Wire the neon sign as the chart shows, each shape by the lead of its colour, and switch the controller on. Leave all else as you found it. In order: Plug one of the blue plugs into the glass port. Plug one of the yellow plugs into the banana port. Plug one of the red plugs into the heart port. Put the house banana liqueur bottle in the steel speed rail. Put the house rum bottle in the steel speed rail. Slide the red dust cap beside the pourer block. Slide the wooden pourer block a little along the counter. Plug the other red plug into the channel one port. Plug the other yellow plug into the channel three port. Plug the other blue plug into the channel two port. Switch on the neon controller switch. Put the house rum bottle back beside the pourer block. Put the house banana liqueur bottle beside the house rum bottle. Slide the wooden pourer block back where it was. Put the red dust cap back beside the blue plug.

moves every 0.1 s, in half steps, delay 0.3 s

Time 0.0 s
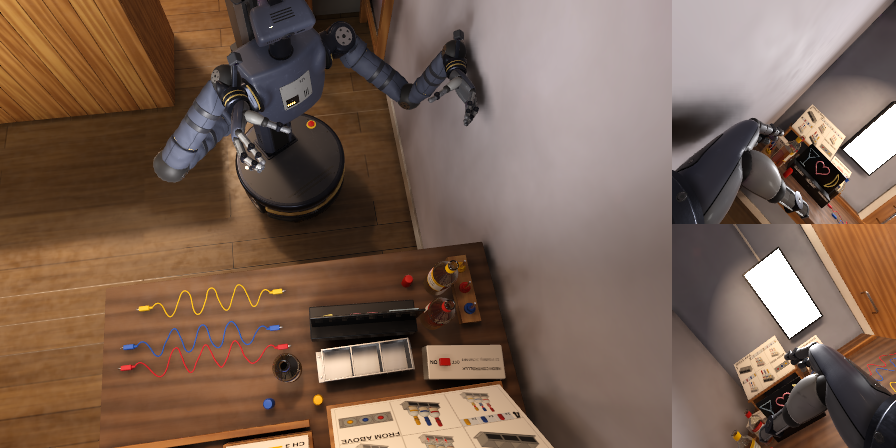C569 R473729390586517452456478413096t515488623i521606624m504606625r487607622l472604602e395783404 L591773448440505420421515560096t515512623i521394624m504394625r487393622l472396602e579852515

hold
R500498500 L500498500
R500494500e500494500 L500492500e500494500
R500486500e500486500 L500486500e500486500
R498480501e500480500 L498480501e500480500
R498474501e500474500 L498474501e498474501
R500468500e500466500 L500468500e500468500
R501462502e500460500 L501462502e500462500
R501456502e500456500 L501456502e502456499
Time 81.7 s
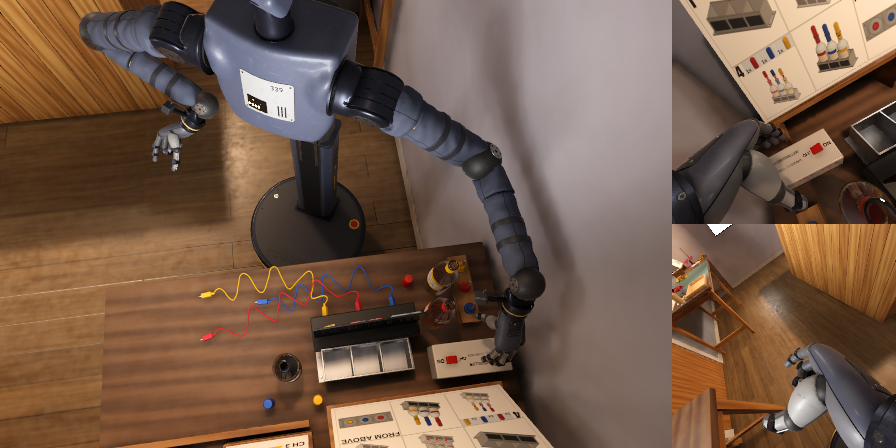C569 R385796413474556422421535551053t515500624i515593625m506543574r490540566l478539559e357732473 L603784289480598506487492599086t515505624i521404626m504403626r487402621l473402605e597741388

L467480592493480495500t500496500i500505500m500505500r500504500
L467492596493478495500t500496500i500504500r500503500
L465496597493478495500t500497500i500504500l500492496
L464496596494478494500t499500500i500501500
L463496594494478494500t500495500i500503500m500502500
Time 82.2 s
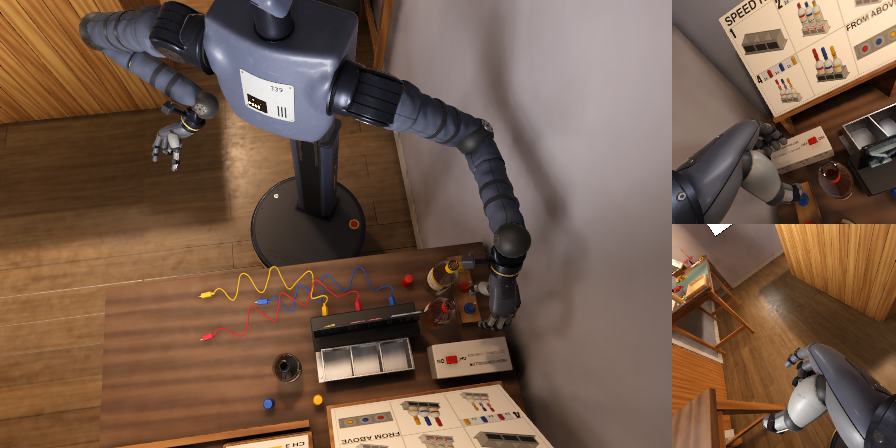C569 R385796414474556422421535551053t515500624i515593625m506543574r490540566l478539559e357732473 L595771310484599496470499596060t515491625i521417625m504417625r487417621l472402606e593746412

L468506582494482497500t500498500i500501500m500501500l500501501
L476522559496486497500t500496500i500502500l500509505
L487530535499492498500t500501500i500499500l500518507
L495530512l501518506
L498524501
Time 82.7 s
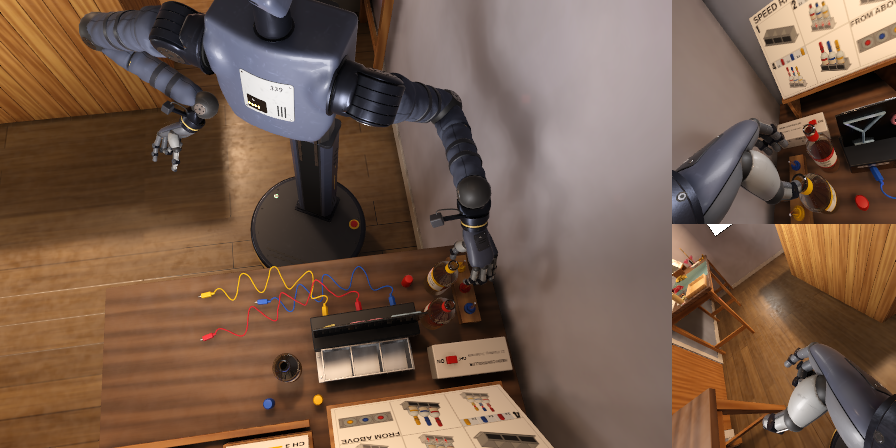C569 R385796414474556422421535551053t515500624i515593625m506543574r490540566l478539559e357732473 L588771331490599488455506589053t515487625i521419625m504419625r488418622l472396603e580751432

hold
hold
hold
hold
hold
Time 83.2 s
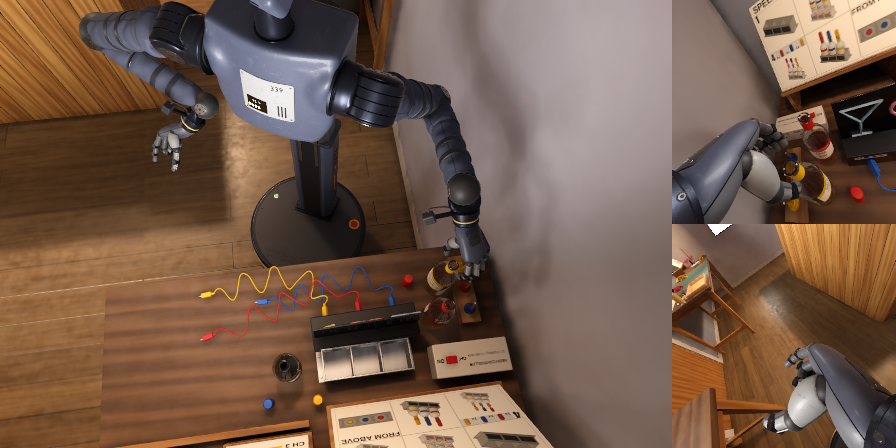C569 R385796413474557422421535551053t515500624i515593625m506543574r490540566l478539559e357732473 L586777333491599488453507588054t515488625i521419625m504419625r488418622l473416610e574753438

hold
hold
hold
L501510502
L501522502497500499500
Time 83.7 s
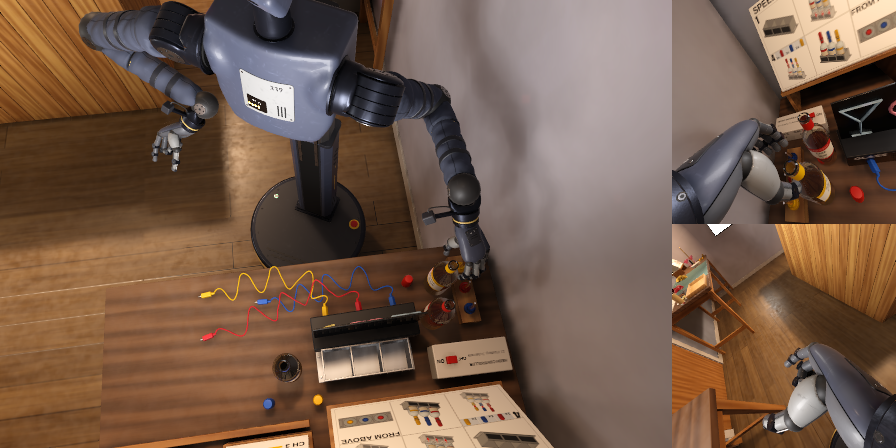C569 R385796413474557422421535551053t515500624i515593625m506543574r490540566l478539559e357732473 L586777333491599488453507588055t515488625i521419625m504419625r488418622l473416610e574753438

L503536501
L503542501497500499500t500497500i500504500m500504500r500504500l499502500
L501534502t500496500i500505500m500505500r500505500l499503500
L501520502t500496500i500505500m500505500r500505500l500503500
L500508500t500496500i500505500m500505500r500505500l500503500
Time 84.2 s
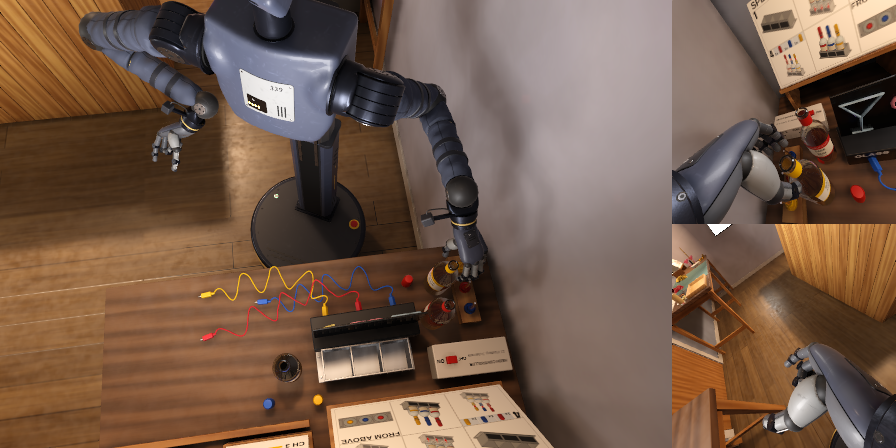C569 R385796413474556422421535551053t515500624i515593625m506543574r490540566l478539559e357732473 L587782333491599487453508588054t515488625i521419625m504419625r488418622l473416610e571754439

Lt500496500i500505500m500505500r500505500l500503500
Lt500496500i500505500m500505500r500505500l500503500
L500500500t500496500i500505500m500505500r500505500l500503500
Lt500495500i500505500m500505500r500505500l500503500
Lt500495500i500505500m499505500r500505500l500503500
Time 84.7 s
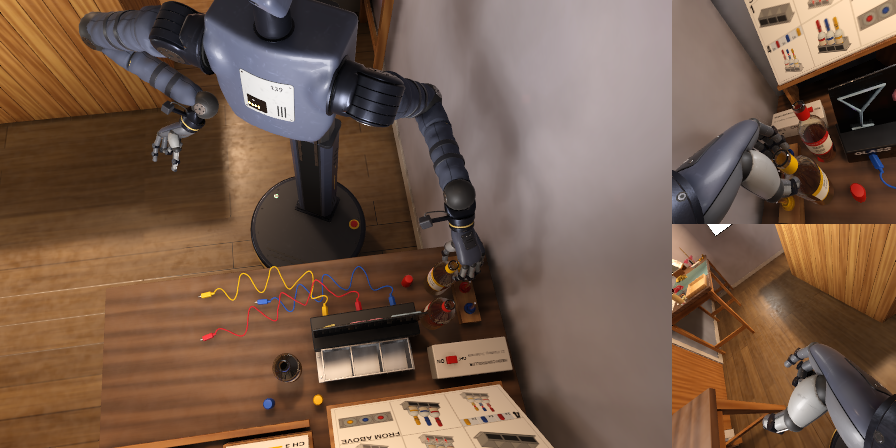C569 R385796413474556422421535551053t515500624i515593625m506543574r490540566l478539559e357732473 L587786334491599486453509588040t515482625i521427625m504427625r488426622l472421610e569755440

Lt500495500i500505500m499505500r500505500l500503500
Lt500495500i500505500m500505500r500505500l500503500
Lt500495500i500506500m500505500r500505500l500504500
Lt500495500i500501500m500505500r500505500l500504500
Lt500499500i500502500m500501500r500506500l500505500
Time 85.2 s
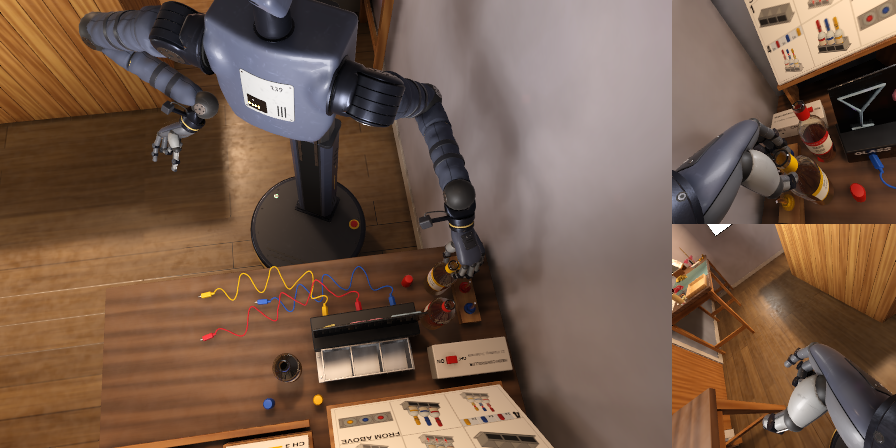C569 R385796413474556422421535551053t515500624i515593625m506543574r490540566l478539559e357732473 L587786334491599486453509588025t515475625i521435626m504435625r488434622l473426610e569755440

Lt501488497i500508498m500502499r500505500l500512500
Lt502478493i499513496m501505498
L500492500i499513495m501506497
L500480500t502478493i499515495m500507497r500502500l500504499
L500460500t502477492i499516495m500508497
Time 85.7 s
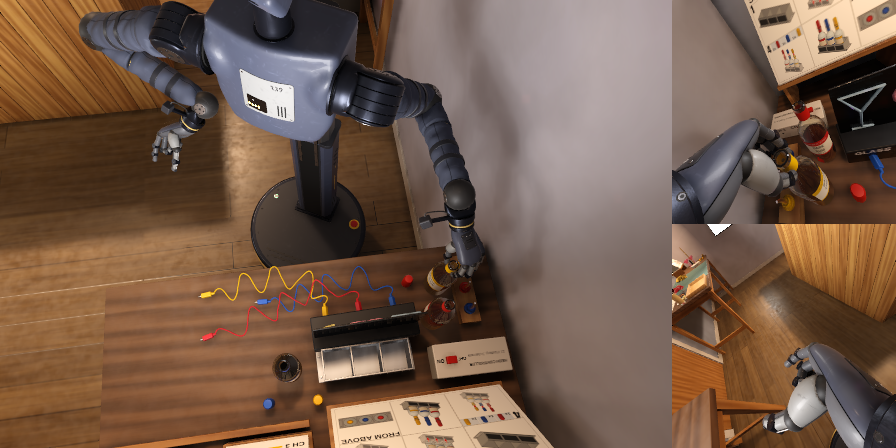C569 R385796413474556422421535551053t515500624i515593625m506543574r490540566l478539559e357732473 L587786334491599486453509588020t515472625i521437626m504438626r488442622l472437610e569755440

L500442500t502474490i499517494
L498424501t503471488i499518493m501509496
L497418502t503471489i499519493m501510496
L498424501
L500434500
